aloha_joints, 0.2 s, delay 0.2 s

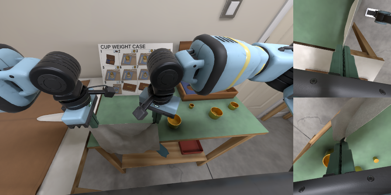R joints 125 26 -91 118 99 -89 -58, 389 -60 151, 0 0 -100, 50 86 0, 2. L joints 126 44 -92 126 99 -90 -8, 389 161 151, 0 1 -100, -100 0 0, 2. Torso joints 417. Base. Camera 188 -7 485, 68 -6 -73, -8 -100 0
[2.195, 0.763, -1.605, 2.197, 1.732, -1.574, -0.140, 0.01, 2.180, 0.446, -1.588, 2.054, 1.723, -1.548, -1.009, 0.01, 0.417, 0.000, 0.000, 0.000]

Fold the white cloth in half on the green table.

[2.104, 0.715, -1.680, 2.025, 1.608, -1.500, -0.265, 0.00, 2.086, 0.426, -1.654, 1.892, 1.603, -1.497, -1.150, 0.00, 0.418, 0.000, 0.000, 0.000]
